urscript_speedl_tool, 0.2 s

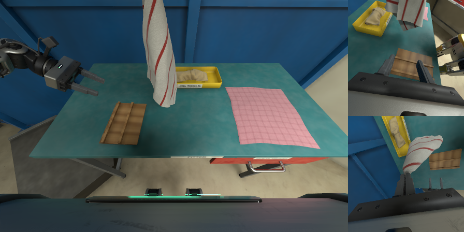R -58 15 374, -4 91 42, -12 42 -90, 2. L -283 290 338, 82 57 1, 1 0 -100, 59. Base. Head 0 55. Camera 1299, 0 82 57, 100 0 0

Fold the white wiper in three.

speedl(in_tool([0.000, 0.000, 0.000, 0.00, 0.00, 0.00]), a=5) # right
rq_move(255) # right
speedl(in_tool([0.000, 0.000, 0.000, 0.00, 0.00, 0.00]), a=5) # left
rq_move(119) # left
set_base([0.000, 0.000, 0.00])
set_head([0.00, 0.00])
